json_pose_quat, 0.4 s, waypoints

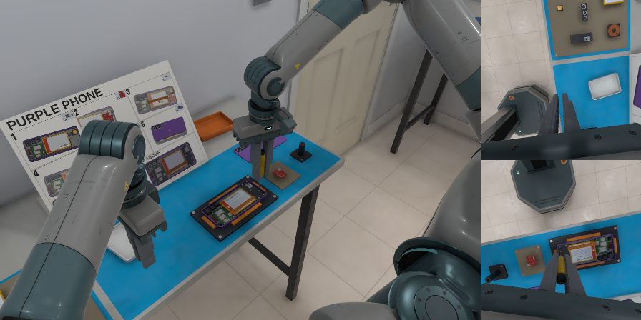R 511 40 933, 0 0 -100, 36 93 0, 14. L 476 391 976, 0 0 -100, 100 0 0, 9. Base. Camera 83 537 1545, 53 -53 -66, -70 -71 0
{"right": {"position": [0.511, 0.040, 0.933], "rotation": [0.003, -0.184, -0.983, -0.001], "gripper": 0.014}, "left": {"position": [0.476, 0.391, 0.976], "rotation": [0.000, -0.708, -0.706, 0.001], "gripper": 0.009}, "base": [0.000, 0.000, 0.000]}

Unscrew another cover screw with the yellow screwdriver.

{"right": {"position": [0.512, 0.041, 0.931], "rotation": [0.000, -0.636, -0.771, 0.000], "gripper": 0.000}, "left": {"position": [0.476, 0.391, 0.975], "gripper": 0.010}}
